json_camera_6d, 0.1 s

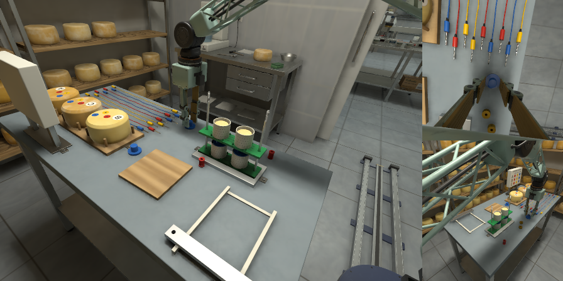R -93 -95 936, -6 82 56, 57 -44 70, 44. Base. Camera 496, 6 -82 -56
{"arm": {"position": [-0.093, -0.095, 0.936], "rotation": [-0.820, -0.363, 0.443, 0.569, -0.437, 0.696], "gripper": 0.044}, "base": [0.000, 0.000, 0.000]}

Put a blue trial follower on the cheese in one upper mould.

{"arm": {"position": [-0.093, -0.095, 0.936], "rotation": [-0.820, -0.363, 0.443, 0.569, -0.437, 0.696], "gripper": 0.020}, "base": [0.000, 0.000, 0.000]}
